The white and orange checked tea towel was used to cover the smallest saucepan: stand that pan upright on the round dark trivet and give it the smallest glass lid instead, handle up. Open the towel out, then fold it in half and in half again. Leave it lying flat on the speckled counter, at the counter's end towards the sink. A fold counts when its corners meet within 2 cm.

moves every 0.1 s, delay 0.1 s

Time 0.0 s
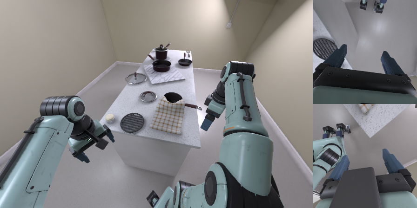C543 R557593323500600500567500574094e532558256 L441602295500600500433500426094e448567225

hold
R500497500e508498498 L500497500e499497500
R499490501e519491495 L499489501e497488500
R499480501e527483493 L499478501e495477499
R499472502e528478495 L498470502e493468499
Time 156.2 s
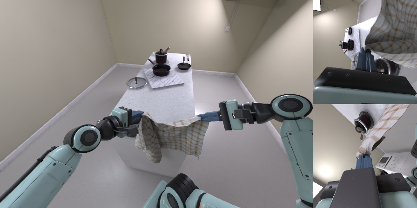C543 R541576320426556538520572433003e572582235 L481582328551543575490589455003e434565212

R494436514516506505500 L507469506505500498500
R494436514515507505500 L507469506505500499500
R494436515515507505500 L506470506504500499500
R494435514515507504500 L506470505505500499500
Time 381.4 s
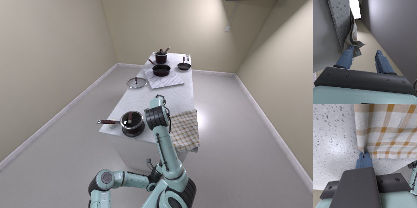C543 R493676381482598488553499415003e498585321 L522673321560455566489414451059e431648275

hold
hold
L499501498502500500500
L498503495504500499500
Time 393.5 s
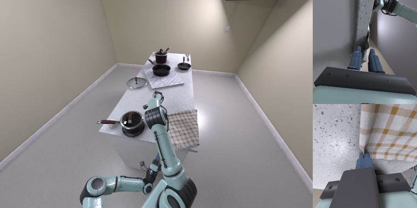C543 R490676391482598488553499415003e497593328 L507680328544464582493407463023e423656269

hold
L500500500500500500494
L500500500500500500494
L500500500500500500495
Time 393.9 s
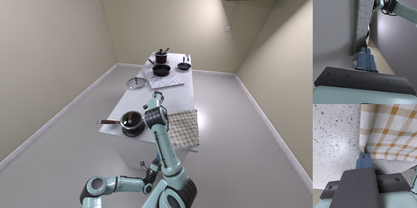C543 R490676391482598488553499415003e497593328 L507680328544464582493407463002e423656270

hold
hold
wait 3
R500500501 L501499500497501500500
R499500503 L502497500494502501500
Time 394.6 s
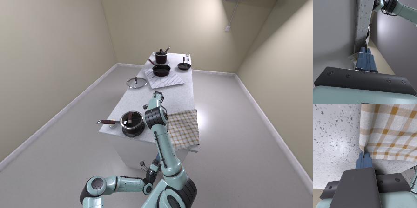C543 R490676391482598488553499415003e497593328 L507680328544464582493407463002e423656269

R499500505 L503494501489503503500
R499500506 L504492501486504504500
R499500507 L505490501483505505500
R499500508 L506490500483505505500
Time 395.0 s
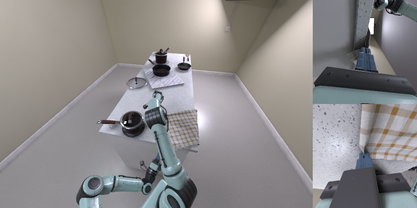C543 R490676393482598488553499415003e497595329 L508678328548476584495403475002e420647269

R499500507 L505492500485504504500
R499500506 L504494500489503503500
L502496500
L501498500497501501500
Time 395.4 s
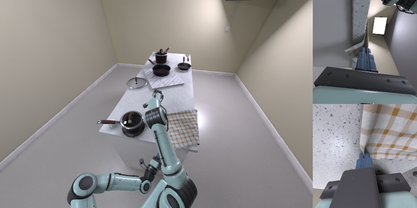C543 R489676395482598488553499415003e497597330 L510676328552492585498400492002e419636269

hold
hold
hold
R500500499 L498499498
R500500498 L496498497
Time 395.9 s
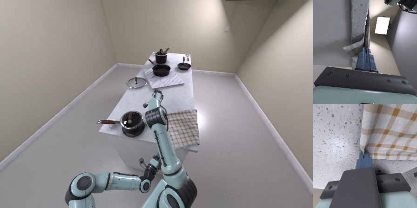C543 R489676395482598488553499415003e497597330 L510675328553494585499400493002e419636269

R501500497 L494497495e492499494
R501500497 L493497494
R501500497 L493497494
L494497495
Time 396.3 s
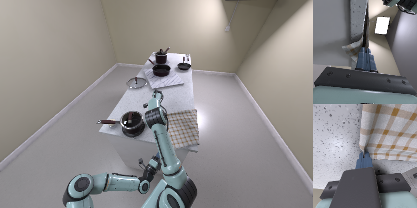C543 R490676394482598488553499415003e497596330 L509675327553494585499400493002e417635267

R501500498
R500500499
hold
hold
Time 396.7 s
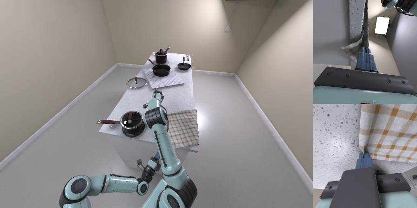C543 R490676393482598488553499415003e497595329 L507674326553494585499400493002e416634266

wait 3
L499501499500500500528
L498501497500500500538
L497502495502501500500
L495503492505501499529
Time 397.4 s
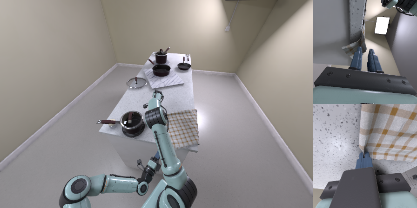C543 R490676393482598488553499415003e497595329 L507674325553494585499400493040e415635266

L492506487509502498500
L489509482514503497506
L489513484518503497500
L492515489520503497500
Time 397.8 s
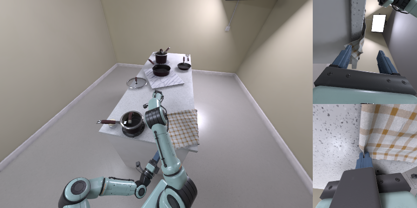C543 R490676393482598488553499415003e497595329 L504676321555483582496402482070e412643264

L496517495521503497500
L498518499522502497500
L498518500522502496500
L499518501522502496500
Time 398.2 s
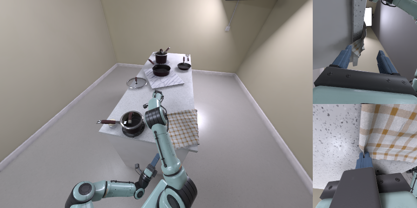C543 R490676393482598488553499415003e497595329 L502682319556461573492410458070e416656264

L499518501521502497500
L499519502521502497500
L499519502521502497500
L499518501520502497500
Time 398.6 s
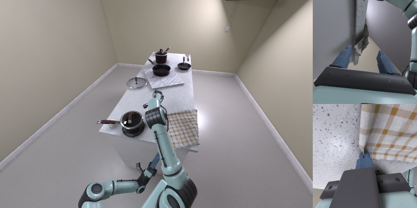C543 R490676393482598488553499415003e497595329 L502688320555442559487423437070e424669265

L499515501517501497500
L499510500512501498500
L500506500507500499500
hold
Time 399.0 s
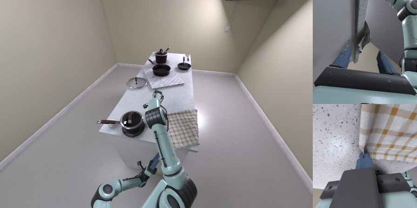C543 R490676393482598488553499415003e497595329 L501693320554430546483437424070e431676265

hold
hold
L501499502502500500500
L502498504505501500500
